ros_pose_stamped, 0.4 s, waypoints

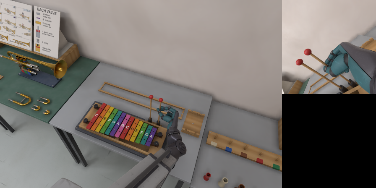R 647 208 177, 10 99 -5, 100 -10 0, 1, tips 13 28 123, 21 45 116, 6 45 115, -8 26 70, -18 29 63. Base. Camera 130 -120 1000, 48 44 -76, 68 -73 1
pose: {position: {x: 0.6465, y: 0.2084, z: 0.1772}, orientation: {x: -0.535, y: -0.487, z: -0.513, w: 0.462}}
gripper: {position: 0.0014}
thumb: {thumb_x: 0.0131, thumb_y: 0.0285, thumb_z: 0.1233}
index: {index_x: 0.0208, index_y: 0.0451, index_z: 0.1161}
middle: {middle_x: 0.0059, middle_y: 0.0447, middle_z: 0.1149}
ring: {ring_x: -0.0079, ring_y: 0.0265, ring_z: 0.0699}
little: {little_x: -0.0176, little_y: 0.0289, little_z: 0.0632}
base: {forward: 0.0000, left: 0.0000, turn_left: 0.000}

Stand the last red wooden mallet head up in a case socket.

pose: {position: {x: 0.6465, y: 0.2084, z: 0.1772}, orientation: {x: -0.534, y: -0.483, z: -0.516, w: 0.464}}
gripper: {position: 0.0139}
thumb: {thumb_x: 0.0179, thumb_y: 0.0135, thumb_z: 0.1243}
index: {index_x: 0.0206, index_y: 0.0422, index_z: 0.1146}
middle: {middle_x: 0.0058, middle_y: 0.0448, middle_z: 0.1145}
ring: {ring_x: -0.0082, ring_y: 0.0265, ring_z: 0.0689}
little: {little_x: -0.0169, little_y: 0.0298, little_z: 0.0648}
base: {forward: 0.0001, left: 0.0001, turn_left: 0.000}
